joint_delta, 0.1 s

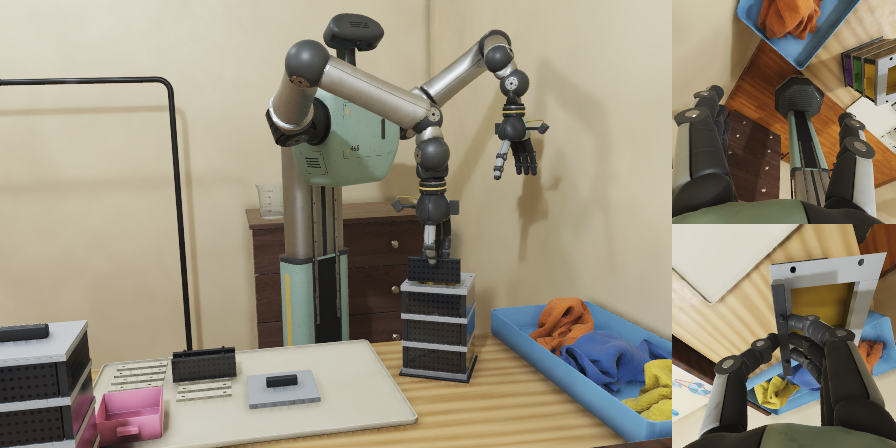R joints -62 146 49 104 -58 18 42, 529 -209 287, -2 4 -100, -43 90 5, 7, tips 0 -13 144, 23 11 146, 0 12 146, -23 12 146. L joints 138 36 -126 114 -71 33 -108, 482 203 445, 0 0 -100, 0 -100 0, 126, tips 0 76 145, 23 -74 147, 0 -74 147, -23 -74 147. Torso joints 840. Base. Camera 1373 -1314 607, -71 68 -17, 69 72 -3

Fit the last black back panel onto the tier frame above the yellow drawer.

R488498503497501490497493t500515493i500490496m500489496r500490496 B500500500
